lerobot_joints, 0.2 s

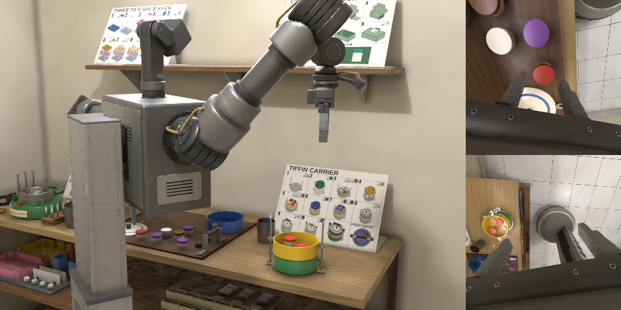R joints 151 35 -121 118 -75 46 -154, 413 -263 515, 0 0 -100, -64 -77 0, 110. L joints 84 102 -124 126 -55 -21 25, 182 539 90, 0 0 -100, -99 -16 0, 54. Torso joints 812. Camera -431 -1314 715, 47 86 -19, 88 -48 0
{"right_j1.pos": 151.2, "right_j2.pos": 34.5, "right_j3.pos": -120.8, "right_j4.pos": 117.9, "right_j5.pos": -74.6, "right_j6.pos": 46.3, "right_j7.pos": -153.9, "right_grip.pos": 100, "left_j1.pos": 83.6, "left_j2.pos": 102.4, "left_j3.pos": -123.8, "left_j4.pos": 125.5, "left_j5.pos": -54.8, "left_j6.pos": -20.6, "left_j7.pos": 25.1, "left_grip.pos": 49, "t1.pos": 812.3}

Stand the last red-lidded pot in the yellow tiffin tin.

{"right_j1.pos": 150.9, "right_j2.pos": 34.6, "right_j3.pos": -120.8, "right_j4.pos": 118.1, "right_j5.pos": -74.5, "right_j6.pos": 46.0, "right_j7.pos": -153.7, "right_grip.pos": 100, "left_j1.pos": 83.1, "left_j2.pos": 102.0, "left_j3.pos": -126.1, "left_j4.pos": 123.7, "left_j5.pos": -51.5, "left_j6.pos": -21.0, "left_j7.pos": 22.9, "left_grip.pos": 49, "t1.pos": 814.3}
